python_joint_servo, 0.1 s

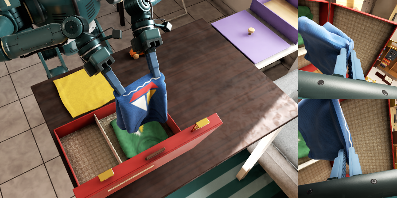R joints 109 28 -84 88 -114 72 -27, 623 -73 305, 78 16 -61, 62 -3 78, 8. L joints 111 24 -86 85 69 -69 -31, 627 45 306, 76 -20 -62, 62 -4 78, 7. Torso joints 259. Base. Camera 1069 -270 924, -49 33 -81, 55 83 0
right.servo_j([1.907, 0.484, -1.469, 1.544, -1.994, 1.256, -0.478])
right.gripper.move(0.008)
left.servo_j([1.931, 0.422, -1.503, 1.479, 1.201, -1.202, -0.548])
left.gripper.move(0.007)
torso.move(0.259)
base.move(0.000, 0.000, 0.000)

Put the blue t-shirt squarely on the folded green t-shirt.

right.servo_j([1.881, 0.479, -1.489, 1.513, -2.082, 1.182, -0.482])
right.gripper.move(0.007)
left.servo_j([1.902, 0.401, -1.520, 1.437, 1.107, -1.131, -0.532])
left.gripper.move(0.005)
